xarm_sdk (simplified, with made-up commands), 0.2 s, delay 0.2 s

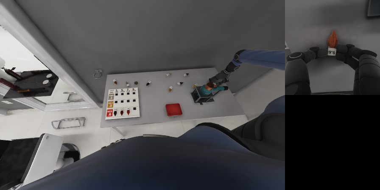R 633 -870 829, 1 0 -100, 22 98 0, 19, tips 0 -23 159, 15 18 160, -15 19 160. Base. Head -9 59. Camera 123 -22 1662, 51 -7 -86, -15 -99 -1
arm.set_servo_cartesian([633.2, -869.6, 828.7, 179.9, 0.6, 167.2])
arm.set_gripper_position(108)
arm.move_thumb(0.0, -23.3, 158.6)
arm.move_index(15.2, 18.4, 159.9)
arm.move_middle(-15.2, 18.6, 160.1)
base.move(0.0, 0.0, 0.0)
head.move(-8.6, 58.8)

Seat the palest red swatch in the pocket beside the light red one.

arm.set_servo_cartesian([635.9, -855.1, 867.6, 179.9, 0.5, 167.3])
arm.set_gripper_position(26)
arm.move_thumb(0.0, -20.8, 157.0)
arm.move_index(15.2, 16.6, 159.0)
arm.move_middle(-15.2, 15.9, 159.1)
head.move(-8.5, 58.7)
